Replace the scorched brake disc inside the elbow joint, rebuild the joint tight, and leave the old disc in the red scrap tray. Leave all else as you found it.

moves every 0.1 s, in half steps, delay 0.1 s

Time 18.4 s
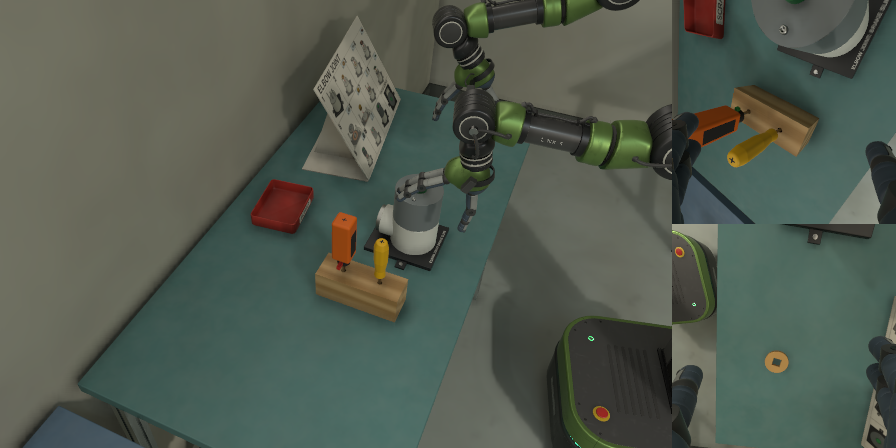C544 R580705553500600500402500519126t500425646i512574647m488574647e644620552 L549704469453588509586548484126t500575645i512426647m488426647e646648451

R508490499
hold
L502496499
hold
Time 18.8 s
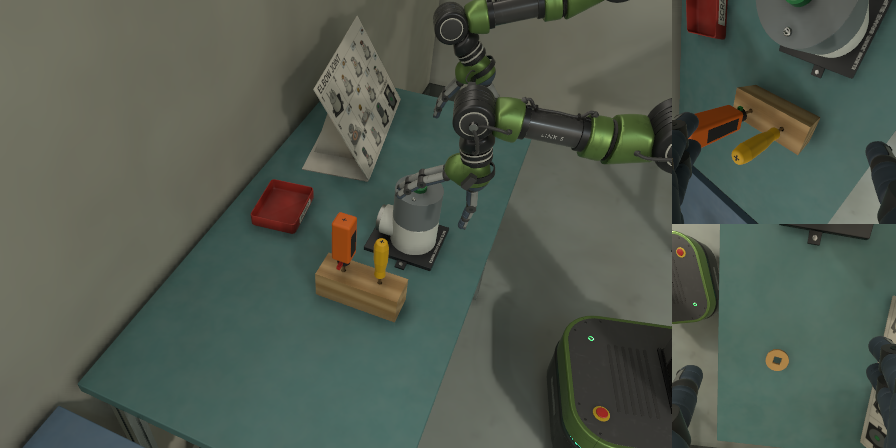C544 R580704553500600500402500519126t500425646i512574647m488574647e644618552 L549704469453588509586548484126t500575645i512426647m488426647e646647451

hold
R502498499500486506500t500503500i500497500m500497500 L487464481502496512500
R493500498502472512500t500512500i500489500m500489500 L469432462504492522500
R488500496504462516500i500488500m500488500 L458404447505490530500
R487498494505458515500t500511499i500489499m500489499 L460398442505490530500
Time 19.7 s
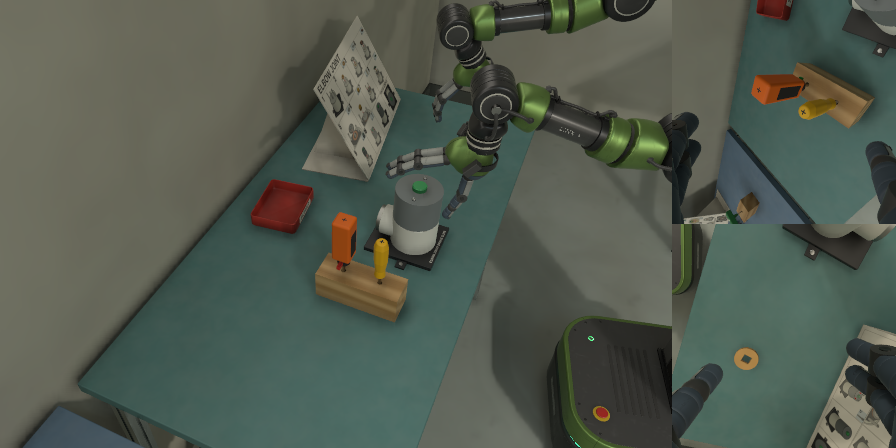C544 R575705552488599501402489484091t500445645i512553647m488553647e650629548 L539679455431572507572569493126t500575645i512426647m488426647e648650444

R495488498509456507500t500512500i500488500m500488500 L493390439501490532500
R497488497508456505500t500504500i500497500m500497500 L498390437501488532500
R497484499510458505500t500518498i500487499m500487499 L507392438501488532500
R501484497512458504500t500503500i500498500m500498500 L514390438501488532500
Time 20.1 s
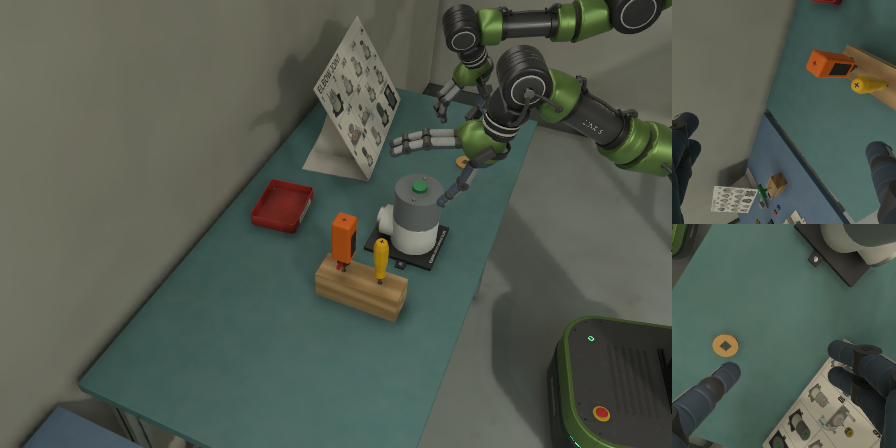C544 R573703552484599502410486458068t500457645i512542647m488542647e653633545 L537660444419558502558581498126t500575645i512426647m488426647e650652440

R504482499513458502500t500519497i500485498m500485498 L521390439498490530500
R506482500513458500500t500496501i500501501m500501501 L525390440498490530500
R507478502515458499500 L532392442498490530500
R511478502516458498500i500506501m500506501 L535400445498490530500
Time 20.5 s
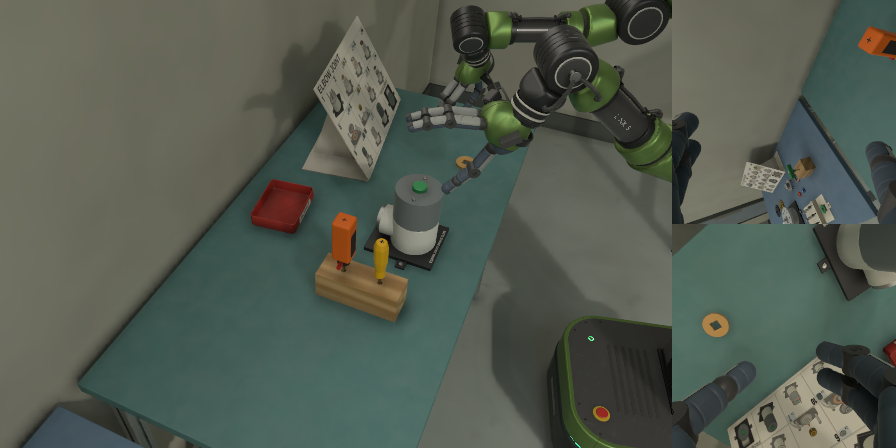C544 R573700551482598505424489436049t500468645i512534646m488534646e657638543 L540641433409542497542591501126t500575645i512426647m488426647e652653437

R514474503518460496500 L527430463499492522500
R517474505517462494500t500498500 L517462481
R514480503513474495500
hold
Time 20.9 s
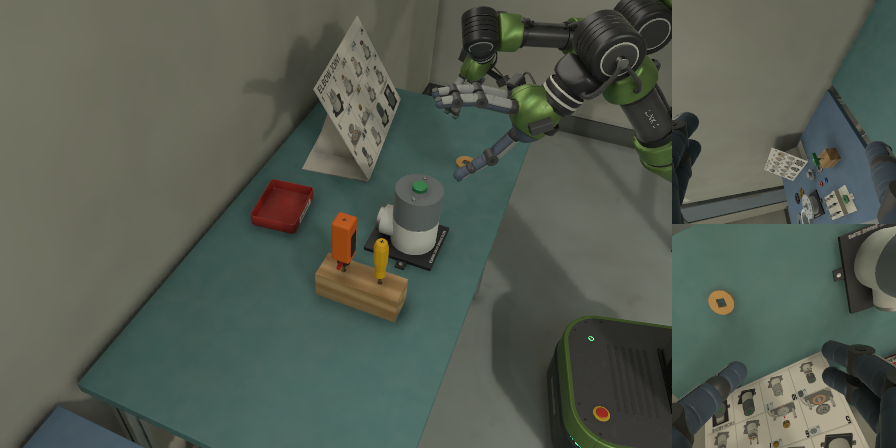C544 R575696552483598510441498419060t500461646i512538647m488538647e661642540 L543630427405532493532595503126t500575645i512426647m488426647e654654435

hold
hold
R503498501
hold
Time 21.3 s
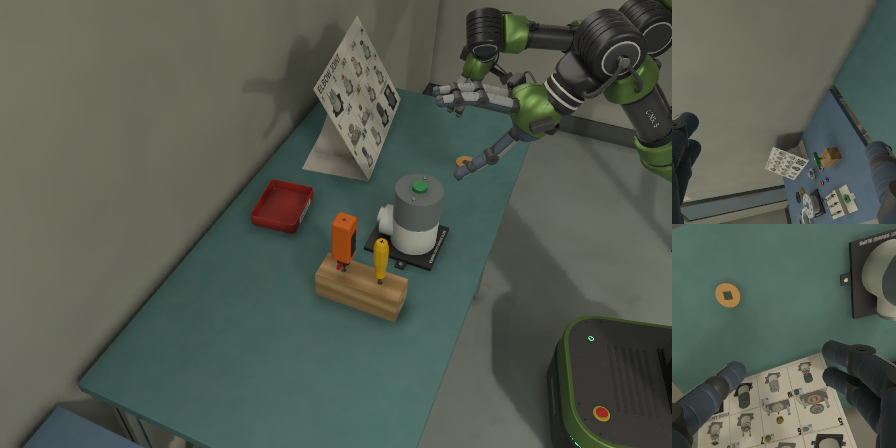C544 R575695552483598512444500417060t500461646i512538647m488538647e661643540 L543630427405532493532595503126t500575645i512426647m488426647e654654435

hold
hold
R505496502 L505496502
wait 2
L505496502
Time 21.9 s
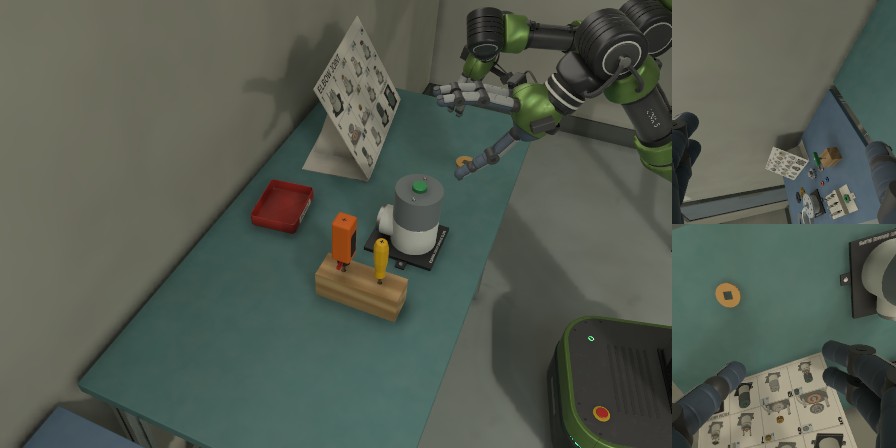C544 R576695552483598512444500417060t500461646i512538647m488538647e662643540 L544629427405532493532595503126t500575645i512426647m488426647e654654435

hold
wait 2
B501501500
B505506502
B512514506
